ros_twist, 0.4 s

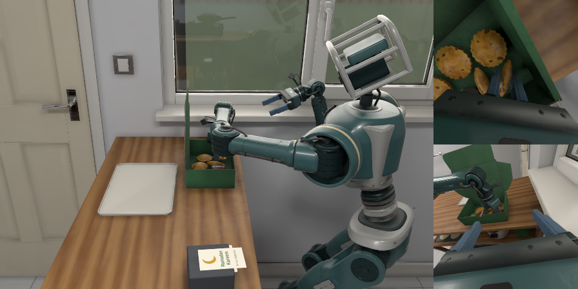R 451 -148 202, 66 65 -38, 70 -71 0, 110. L 555 50 23, 10 -2 -99, -18 -98 1, 21. Base. Camera -314 1252 765, 54 -73 -42, -80 -60 1

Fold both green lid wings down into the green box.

right_twist: {linear: {x: 0.000, y: 0.000, z: 0.000}, angular: {x: 0.00, y: 0.00, z: 0.00}}
right_gripper: {position: 0.110}
left_twist: {linear: {x: -0.010, y: 0.002, z: -0.009}, angular: {x: 0.02, y: 0.00, z: 0.00}}
left_gripper: {position: 0.034}
cmd_vel: {linear: {x: 0.000, y: 0.000}, angular: {z: 0.000}}
